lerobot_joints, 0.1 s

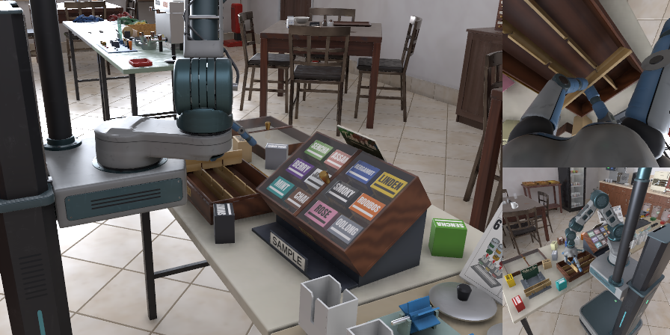R joints 36 -103 29 118 0 32 -23, 332 225 88, 1 1 -100, 0 100 1, 0, tips 0 -9 156, 129 0 133, 0 8 157, -126 0 136. Torso joints 586. Base. Camera -165 -1065 594, 40 84 -37, 90 -43 1
{"j1.pos": 35.7, "j2.pos": -102.8, "j3.pos": 29.1, "j4.pos": 117.7, "j5.pos": 0.2, "j6.pos": 32.5, "j7.pos": -22.9, "grip.pos": 0, "thumb_x.pos": 0.0, "thumb_y.pos": -8.6, "thumb_z.pos": 156.5, "index_x.pos": 128.9, "index_y.pos": 0.0, "index_z.pos": 133.1, "middle_x.pos": 0.0, "middle_y.pos": 8.0, "middle_z.pos": 156.7, "ring_x.pos": -125.6, "ring_y.pos": 0.0, "ring_z.pos": 136.0, "t1.pos": 586.1, "forward.pos": 0.0, "left.pos": 0.0, "turn_left.pos": 0.0}

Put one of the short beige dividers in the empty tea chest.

{"j1.pos": 35.6, "j2.pos": -102.7, "j3.pos": 29.5, "j4.pos": 117.6, "j5.pos": 0.1, "j6.pos": 32.2, "j7.pos": -22.9, "grip.pos": 0, "thumb_x.pos": 0.0, "thumb_y.pos": 7.4, "thumb_z.pos": 146.2, "index_x.pos": 128.8, "index_y.pos": 0.0, "index_z.pos": 133.4, "middle_x.pos": 0.0, "middle_y.pos": -19.5, "middle_z.pos": 137.3, "ring_x.pos": -126.6, "ring_y.pos": 0.0, "ring_z.pos": 135.2, "t1.pos": 586.1, "forward.pos": 0.0, "left.pos": 0.0, "turn_left.pos": 0.0}
